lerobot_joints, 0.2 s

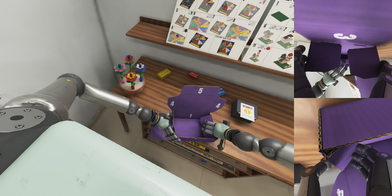R joints 74 55 -119 107 -9 -24 13, 546 -181 815, 52 37 -77, -37 91 18, 39, tips 0 -27 144, 23 38 146, 0 29 147, -23 27 146. L joints 52 45 -103 104 -2 -7 -37, 459 3 800, 31 -76 -57, 92 38 -1, 126, tips 0 94 132, 23 -89 137, 0 -90 136, -23 -91 135. Torso joints 785. Base. Camera 117 33 1502, 53 26 -81, 44 -90 0
{"right_j1.pos": 73.9, "right_j2.pos": 54.9, "right_j3.pos": -118.8, "right_j4.pos": 107.4, "right_j5.pos": -9.0, "right_j6.pos": -23.5, "right_j7.pos": 12.6, "right_grip.pos": 31, "right_thumb_x.pos": 0.0, "right_thumb_y.pos": -27.0, "right_thumb_z.pos": 143.8, "right_index_x.pos": 23.0, "right_index_y.pos": 38.5, "right_index_z.pos": 145.8, "right_middle_x.pos": 0.0, "right_middle_y.pos": 29.2, "right_middle_z.pos": 146.8, "right_ring_x.pos": -23.0, "right_ring_y.pos": 26.9, "right_ring_z.pos": 145.9, "left_j1.pos": 51.9, "left_j2.pos": 45.2, "left_j3.pos": -103.4, "left_j4.pos": 103.6, "left_j5.pos": -1.8, "left_j6.pos": -7.0, "left_j7.pos": -37.1, "left_grip.pos": 100, "left_thumb_x.pos": 0.0, "left_thumb_y.pos": 94.1, "left_thumb_z.pos": 132.3, "left_index_x.pos": 23.0, "left_index_y.pos": -89.4, "left_index_z.pos": 136.7, "left_middle_x.pos": 0.0, "left_middle_y.pos": -89.9, "left_middle_z.pos": 136.3, "left_ring_x.pos": -23.0, "left_ring_y.pos": -91.2, "left_ring_z.pos": 135.4, "t1.pos": 784.6, "forward.pos": 0.0, "left.pos": 0.0, "turn_left.pos": 0.0}

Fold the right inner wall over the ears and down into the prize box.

{"right_j1.pos": 75.2, "right_j2.pos": 54.5, "right_j3.pos": -117.4, "right_j4.pos": 103.3, "right_j5.pos": -14.7, "right_j6.pos": -12.9, "right_j7.pos": 16.8, "right_grip.pos": 31, "right_thumb_x.pos": 0.0, "right_thumb_y.pos": -28.0, "right_thumb_z.pos": 143.8, "right_index_x.pos": 23.0, "right_index_y.pos": 39.5, "right_index_z.pos": 145.8, "right_middle_x.pos": 0.0, "right_middle_y.pos": 30.2, "right_middle_z.pos": 146.8, "right_ring_x.pos": -23.0, "right_ring_y.pos": 27.9, "right_ring_z.pos": 145.9, "left_j1.pos": 51.9, "left_j2.pos": 45.1, "left_j3.pos": -103.5, "left_j4.pos": 103.7, "left_j5.pos": -1.8, "left_j6.pos": -7.1, "left_j7.pos": -37.4, "left_grip.pos": 100, "left_thumb_x.pos": 0.0, "left_thumb_y.pos": 91.6, "left_thumb_z.pos": 134.0, "left_index_x.pos": 23.0, "left_index_y.pos": -89.3, "left_index_z.pos": 137.0, "left_middle_x.pos": 0.0, "left_middle_y.pos": -89.7, "left_middle_z.pos": 136.4, "left_ring_x.pos": -23.0, "left_ring_y.pos": -89.8, "left_ring_z.pos": 137.2, "t1.pos": 784.2, "forward.pos": 0.0, "left.pos": 0.0, "turn_left.pos": 0.0}
